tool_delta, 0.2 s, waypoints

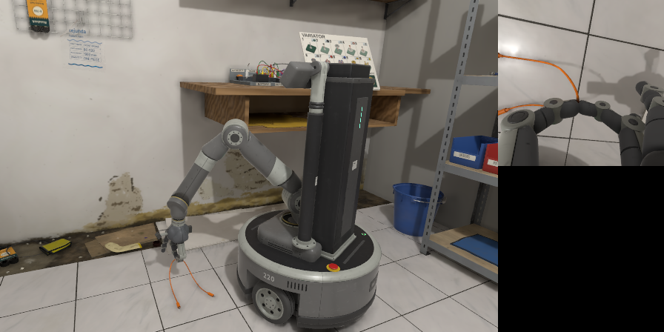R -302 827 1314, -7 100 2, -53 -6 84, 0, tips 0 -14 158, 30 95 176, 0 4 161, -30 95 176. Base. Camera 928, 1 28 96, 100 -3 0

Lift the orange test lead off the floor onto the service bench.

R505489469500502498500t500508496i500500500m500487492r500500500
